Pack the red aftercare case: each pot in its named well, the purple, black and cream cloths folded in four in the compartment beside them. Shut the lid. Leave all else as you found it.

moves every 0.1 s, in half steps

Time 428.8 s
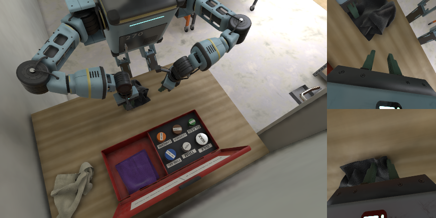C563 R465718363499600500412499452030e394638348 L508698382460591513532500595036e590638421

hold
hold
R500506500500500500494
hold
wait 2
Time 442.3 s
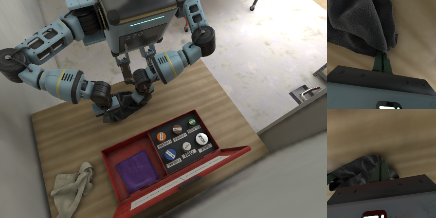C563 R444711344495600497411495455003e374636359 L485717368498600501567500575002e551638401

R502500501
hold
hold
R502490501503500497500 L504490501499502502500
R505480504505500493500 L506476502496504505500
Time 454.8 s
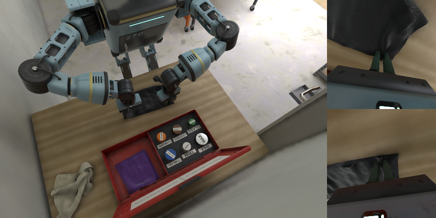C563 R469718353500600499408500462012e398635347 L517716368500600500582500557011e577639411

R489502496 L509504505
R489502496500500500518 L509504505502500501518
R491502495 L509504503
R491502495499500502507 L509504503500500500507
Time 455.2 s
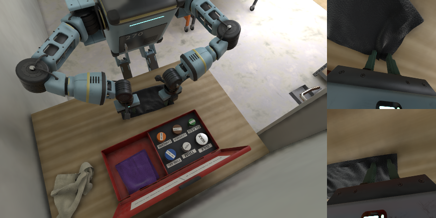C563 R467718352500600499408500462037e395635348 L519716369499600500582500557034e579639412

R489502494 L511502504
R491498497 L509500503
R494486498 L506488502
R498472499 L504476501
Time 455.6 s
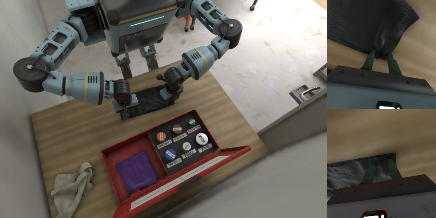C563 R465716352499600499408499462038e394635349 L520714370500600500583500557036e580638413

R500462500e494476504 L502466501e503472503
R499460502 L502464501
R500466500 L500466500
R500474500 L499474502
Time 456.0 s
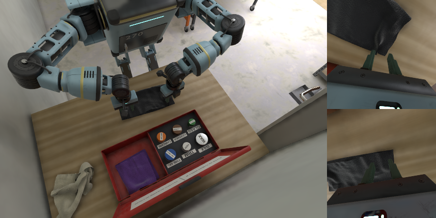C563 R465708352499600499408499462038e392630349 L521707370500600500583500557036e581633414

R500484500 L500486500
L500496500
hold
hold
R506500506500500500505 L509494505499500502500
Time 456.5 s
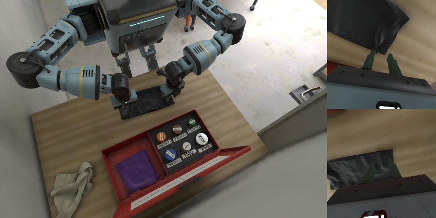C563 R465707352499600499408499462038e392630350 L521706370500600500583500556036e581632414

R512500513500500500516 L519488511499500504500
R522500523 L534478518495500507500
R530500530500502500530 L544470526494500511500
R537500539 L554462532493500513500
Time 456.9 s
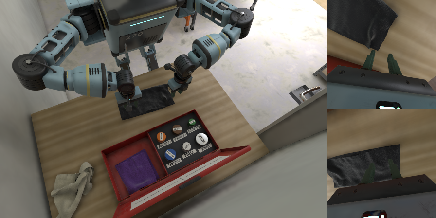C563 R471707357499600499407499463046e397630348 L529700375493600496582507556036e590631421

R540500542500502500540e551492488 L557460535493500514500e565484574
R538500541502500501528e555492490 L559460536493500514500
R535502538502500501518e546498491 L557460535495498513500
R526502528e534500495 L543468528500492513500
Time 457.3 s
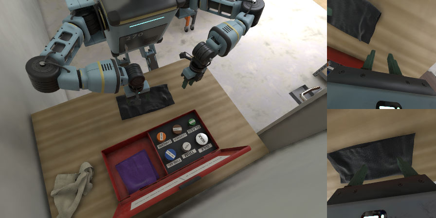C563 R479707365499600499407499463086e408629345 L542691382483598492580519557036e604629438

R517500517 L527474518502484511500
R507506511 L516490514507476509500
R504504508 L511492512512472508500
R504500506 L509490510512470508500
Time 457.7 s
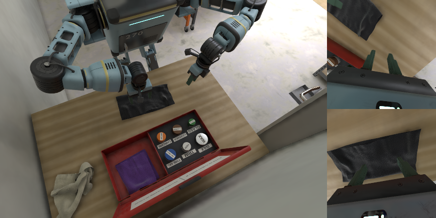C563 R481707367499600500407499463086e412629345 L545688385477597494567520572036e608627446

R505502504 L509490510510470508500
R505502504 L509490510510472508500
R505502504500500500503 L509490510510472508500
R503502503 L509490512512470508500
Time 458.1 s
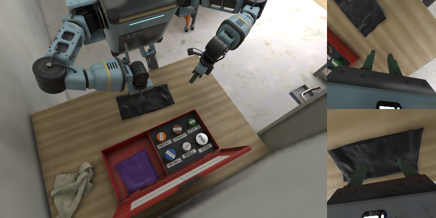C563 R482708368499600500407499463089e413629345 L547686387472596496548518586036e610628449

R503502503 L509490512511470510500
R503502503 L509490510509470510500
R503502503 L509492510510472508500
R503502503 L507490509512472508500
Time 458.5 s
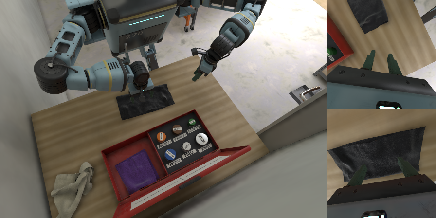C563 R482708369499600500407499463089e414629345 L549684390467594497527513596036e612628454

R502504505 L507490509512470508500
R502504505 L509490510510470508500e507496522
R503502503 L509490510510472508500e508494524
R503500503e506496500 L509490512510472508500e507496522
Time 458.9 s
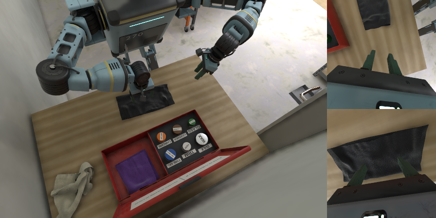C563 R483709370499600499407499463089e415631344 L551682392461592496504505600036e613628458

R503500503 L507488509510474508500e505494521
R503502503 L506492506508478507500e505496517
R501504503 L505496504504484506500e504500514
hold
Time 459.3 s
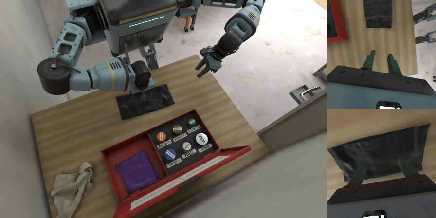C563 R484709370499600499407498463089e416630344 L553680393458591495489501599036e615627462

L500498500502498501500
hold
hold
R502514501500502500500
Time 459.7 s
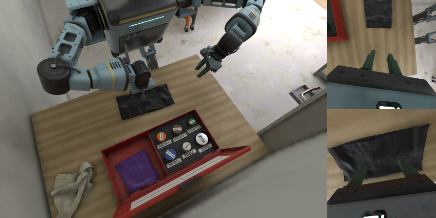C563 R484710370499600499407499463089e416630344 L553680393458591495488500599036e614627462

R501526503
R501532503500502500500
R501530503
R499522502500502500500
